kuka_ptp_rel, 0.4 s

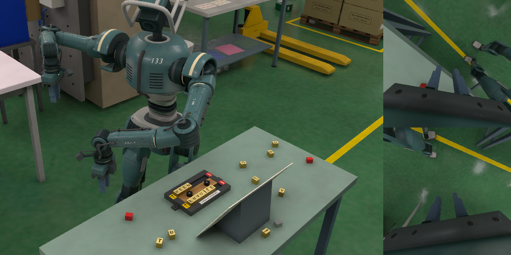R joints 70 88 -58 136 -82 99 120, 290 -328 260, 0 1 -100, 95 33 0, 28. L joints 76 21 -96 89 77 -79 -5, 457 55 74, 0 0 -100, -96 -27 0, 28. Torso joints 494. Base. Camera 1483 946 1163, -76 -40 -52, -49 87 6

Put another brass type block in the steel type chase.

R: PTP_REL {A1 0.03, A2 0.03, A3 0.03, A4 0.10, A5 0.03, A6 0.01, A7 0.07}
L: PTP_REL {A1 1.23, A2 8.65, A3 1.26, A4 7.75, A5 1.31, A6 -0.71, A7 -3.37}
L: GRIP(39.2)
SET_base({forward 0.0, left 0.0, turn_left 0.01})
